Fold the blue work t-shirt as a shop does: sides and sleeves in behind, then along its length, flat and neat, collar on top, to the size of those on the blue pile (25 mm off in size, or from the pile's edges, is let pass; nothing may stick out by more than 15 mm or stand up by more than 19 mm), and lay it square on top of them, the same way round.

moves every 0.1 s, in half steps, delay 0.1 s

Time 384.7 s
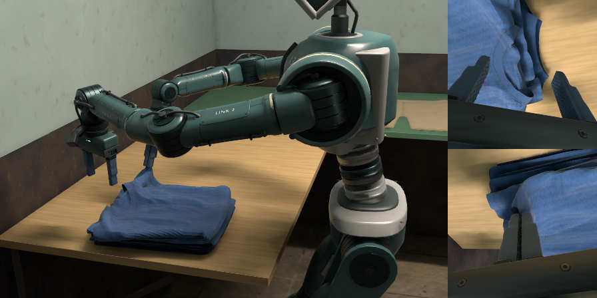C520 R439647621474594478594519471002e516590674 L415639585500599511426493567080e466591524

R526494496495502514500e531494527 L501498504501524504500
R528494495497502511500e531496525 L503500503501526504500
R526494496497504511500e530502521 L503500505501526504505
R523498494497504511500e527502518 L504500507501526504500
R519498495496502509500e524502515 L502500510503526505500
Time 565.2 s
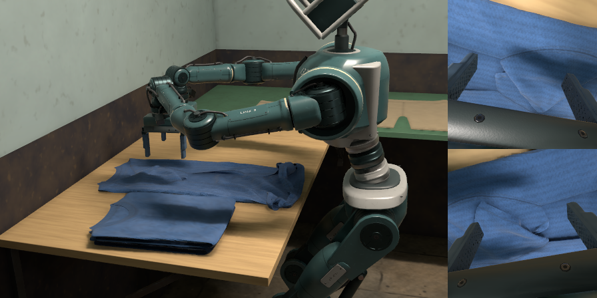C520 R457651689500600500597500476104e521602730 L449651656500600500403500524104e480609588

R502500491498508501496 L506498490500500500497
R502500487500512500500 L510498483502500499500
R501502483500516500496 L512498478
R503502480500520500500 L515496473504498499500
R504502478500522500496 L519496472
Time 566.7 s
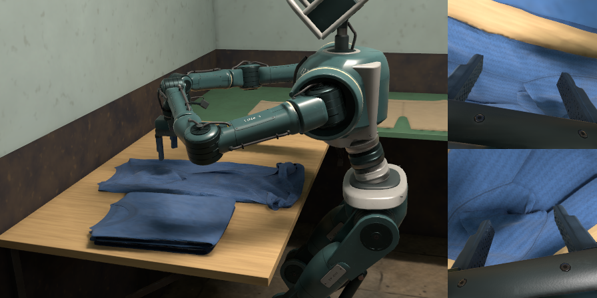C520 R460654672500600500563500423074e517605722 L461647636501600508403499524092e481610561

R505510480498532501500 L517496472502500499500
R502510479498532501495 L514496477504500499500
R502510479494530500500 L512496482
R505510480491530498496 L507498488501500498497
R505512482489530499500 L502500493500500500497
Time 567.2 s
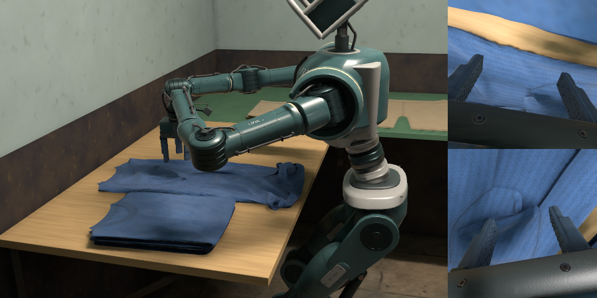C520 R461657666500600497535497406060e517609719 L465646629502599510403500524090e484611552

R503512480489530499495 L501500498
R503514480491530498500
R503514480492532500495
R501518483490532501500
R500520485489530499496e505514505
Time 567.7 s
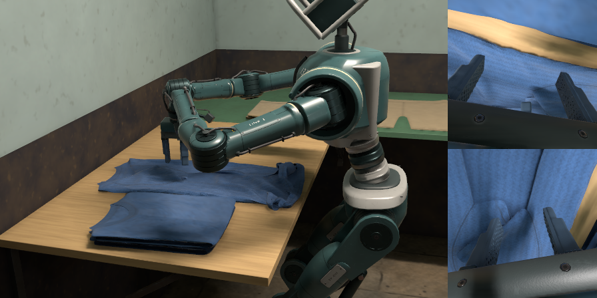C520 R462660661499599490510490401050e517612719 L465646628502599510403499524089e484611552

R501524487489530499500
R501526487492528500496
R501526487492526500500
R499526490492522500500
R498534494496514499500
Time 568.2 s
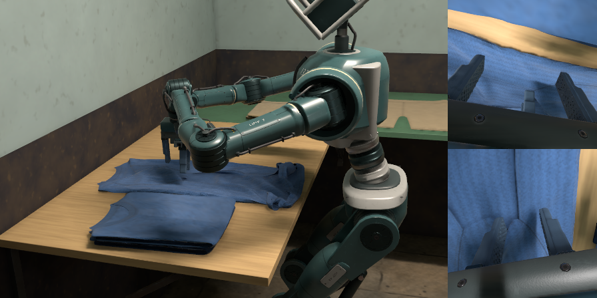C520 R462667657496598482482481403042e519617720 L465646628502599510403499524089e484611552

R498538494
R499536496
R499528498500500500497
R500516500500500500497
hold
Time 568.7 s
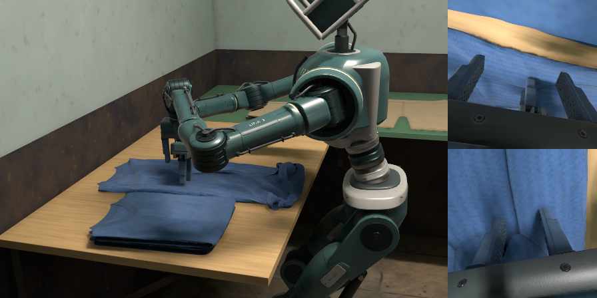C520 R462675656495598480476480405041e521622719 L465646628502599510403499524089e484611552

hold
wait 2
R499500496498500501492
R498498494498500501490
R498498492498500501495
R498498492500500500490
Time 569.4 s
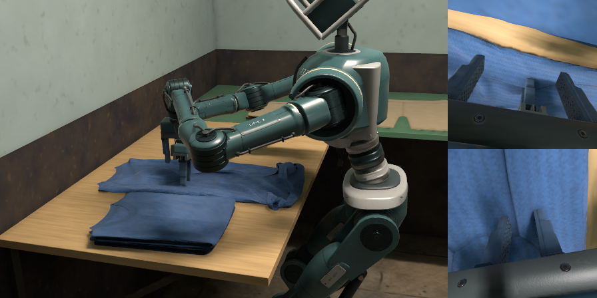C520 R462676656495598480476479405029e520623718 L465646628502599510403499524089e484611552

R498498492
R498498492500500500495
R498498494
R498498494500500500496
R498498494
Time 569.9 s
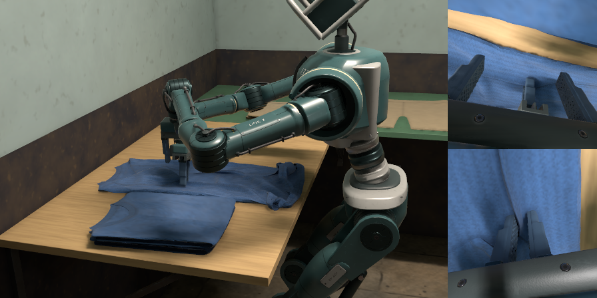C520 R461675653495598479476479405010e520622717 L465646628502599510403499524089e484611552

R498500494500500500497
R498500494
R498498492
hold
hold
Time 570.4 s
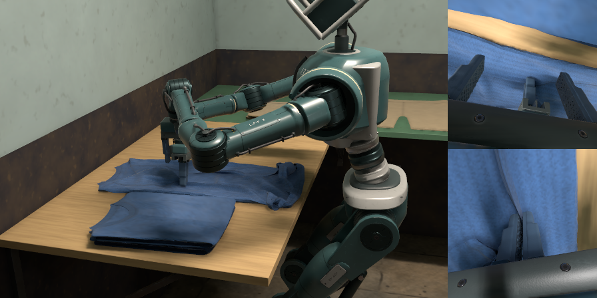C520 R461675652495598480476479405004e519622715 L465646628502599510403499524089e484611552

R500500500500500500495
hold
hold
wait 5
R500498500502500499500
R500494500504500499500
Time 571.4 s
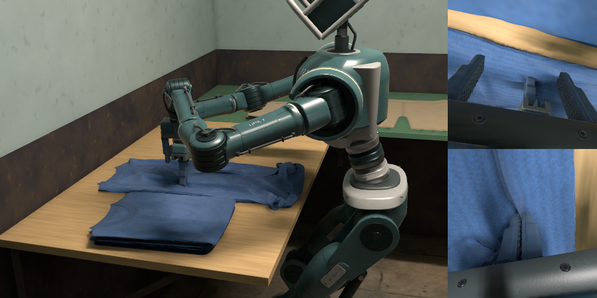C520 R461675652495598480476479405002e519622715 L465646628502599510403499524089e484611552

R499490498506500498500
R499488498508500498500
R500484500512500497500
R500482500512502497500
R499482498512502499500
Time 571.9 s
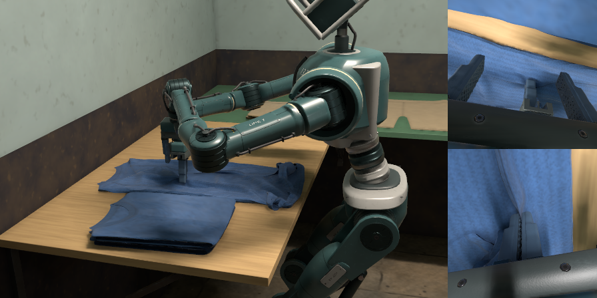C520 R461672652497599486476486404002e517619712 L465646628502599510403499524089e484611552

R499484498512500499500
R499482498512500497500
R500482500512500497500
R499482498512500497500
R499482498512500497500
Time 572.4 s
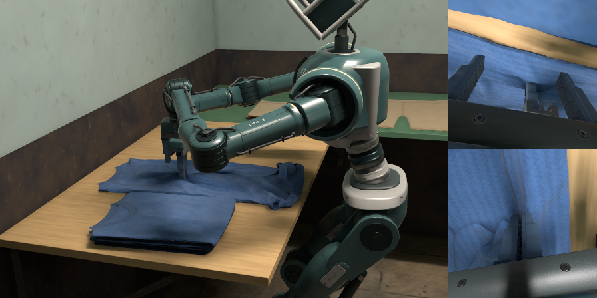C520 R461667651499600498476498403002e514614707 L465646628502599510403499524089e484611552

R499484496510500497500
R499484498510500497500
R499488498508500498500
R499492498506500498500
R500496500
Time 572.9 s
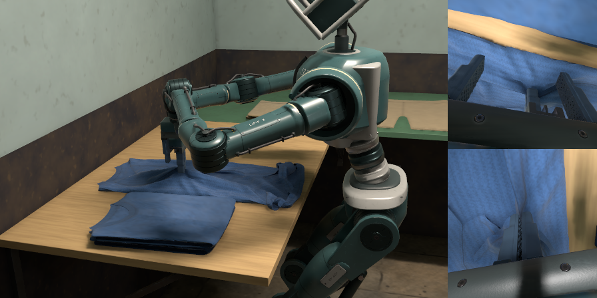C520 R461663650501600506476506403002e512611703 L465646628502599510403499524089e484611552

hold
hold
hold
hold
R501500502496500501500e501494510
R501500504492500502500
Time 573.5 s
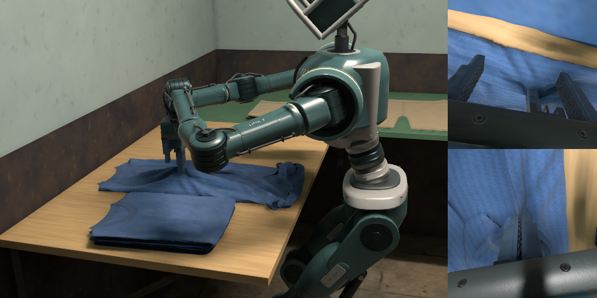C520 R461663650502600506476506403002e512610703 L465646628502599510403499524089e484611552

R501500504488500503500
R502502506485500504500
R502500506483500505500
R502500506481500505500
R502500506479498506500
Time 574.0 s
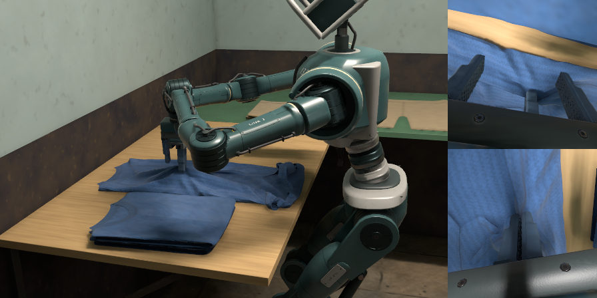C520 R461663652498600493475493403002e514612709 L465646628502599510403499524089e484611552

R502498508478498504500
R502498508478500504500
R502500506479500506500
R502500506479500506500
R502502506479500506500
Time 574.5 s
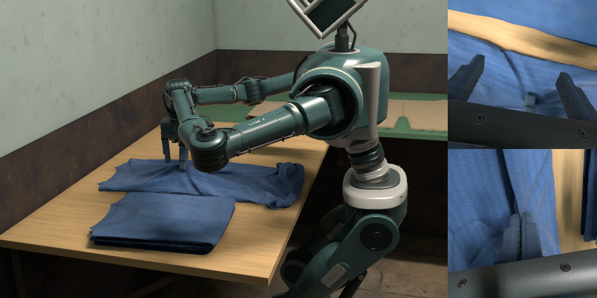C520 R461662654492596472477471407002e520619721 L465646628502599510403499524089e484611552

R502506506479500506500
R501512504481500505500
R501516504480500504500
R501516504482498503500
R501514504487500504500
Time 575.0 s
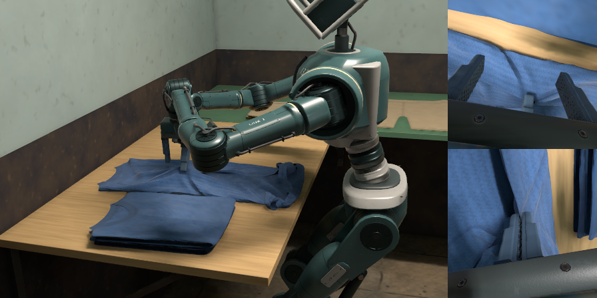C520 R462665655489589455479454414002e527625727 L465646628502599510403499524089e484611552

R501510502490500503500
hold
hold
hold
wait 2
R499504498
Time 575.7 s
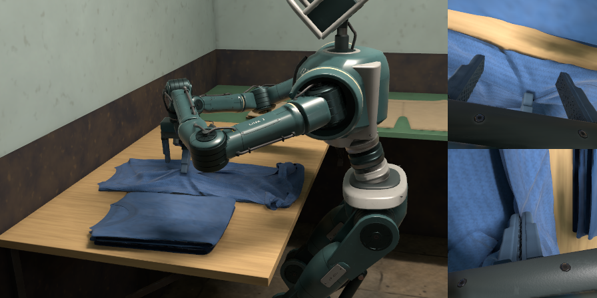C520 R462667655488586451479450416002e528627728 L465646628502599510403499524089e484611552

R499508498502500499500
R499514496504500499500
R499516496504500499500
R499516496504500499500
R499516496504500499500
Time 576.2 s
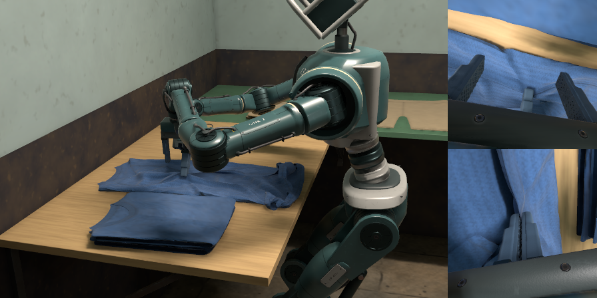C520 R461670654489588454479452415002e527628726 L465646628502599510403499524089e484611552

R499518496504500499500
R499518496504500499500
R499514496504500501500
R499508498506502498510
R501502502510502497508
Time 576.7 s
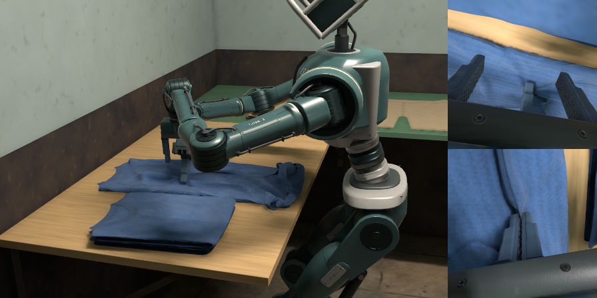C520 R461674653489590458478456413005e526628724 L465646628502599510403499524089e484611552

R502496506513500496515
R502494508
R503496510504500499515
R503496512
R503494512
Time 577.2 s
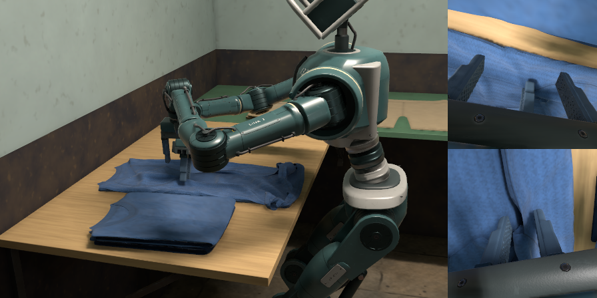C520 R462673655491593464477463410030e525626724 L465646628502599510403499524089e484611552

R502494508502500499500
R501492504504500499504
R501486504508500500500
R504480505510500499504e488476501
R504474507512500497500
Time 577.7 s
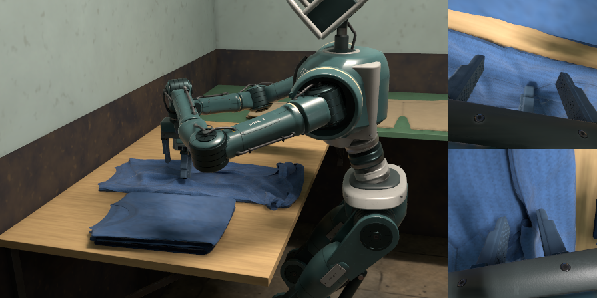C520 R462670657491595469477468408038e524623725 L465646628502599510403499524089e484611552

R503474510513500496507
R503474510513500496500
R503474510513500496511
R501472512513500496500
R499474513513500496513
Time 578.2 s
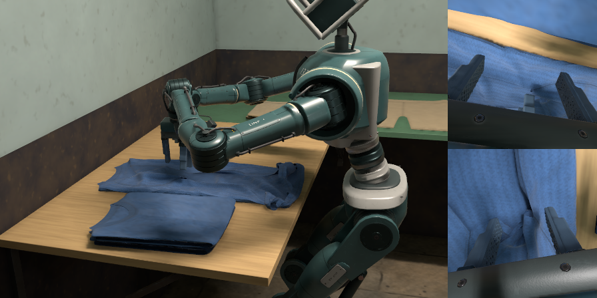C520 R463663660494598479477479405056e521618724 L465646628502599510403499524089e484611552

R498474513513500496500
R498474513513500496512
R494472514513500496500
R494472516513500496510
R494474514512500497500
